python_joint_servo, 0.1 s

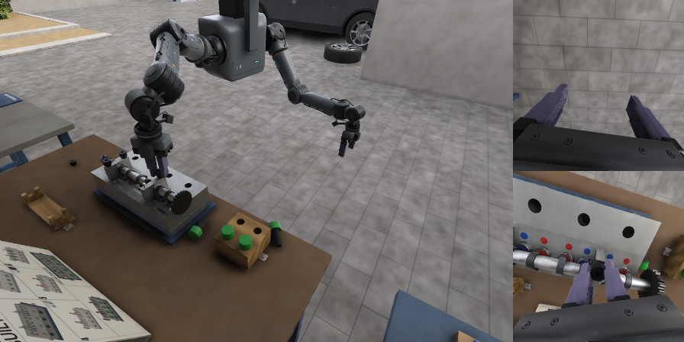R joints -49 129 0 45 -66 56 132, 430 -742 1028, 0 0 -100, 83 56 0, 23. L joints 34 -3 -5 64 1 -98 6, 614 183 746, 0 0 -100, 0 100 0, 94. Torso joints 358. Base. Camera 1066 -1024 1526, -53 59 -61, 74 67 1
right.servo_j([-0.850, 2.260, 0.009, 0.779, -1.159, 0.972, 2.298])
right.gripper.move(0.023)
left.servo_j([0.592, -0.061, -0.094, 1.109, 0.015, -1.705, 0.097])
left.gripper.move(0.094)
torso.move(0.358)
base.move(0.000, 0.000, 0.000)

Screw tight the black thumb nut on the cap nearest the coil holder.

right.servo_j([-0.893, 2.255, 0.070, 0.719, -1.232, 0.962, 2.691])
right.gripper.move(0.033)
left.servo_j([0.593, -0.061, -0.094, 1.113, 0.015, -1.709, 0.097])
torso.move(0.357)
